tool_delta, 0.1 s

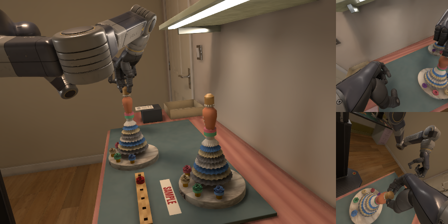R -153 131 803, 0 100 -1, -63 0 77, 16, tips 14 31 124, 24 63 126, 6 62 125, -10 40 62, -21 40 56. L -211 144 1018, 6 94 -34, -98 0 -19, 22, tips 17 -21 107, 17 -72 108, 6 -44 74, -10 -40 66, -21 -39 60. Base. Camera 1245, -2 27 96, 100 7 0

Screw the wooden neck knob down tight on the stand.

R500500500499500554485t502515495i498490497m500493497r500500497l500500498 L500500499500500500501t500500500i500500500m500500500r500500500l500500500
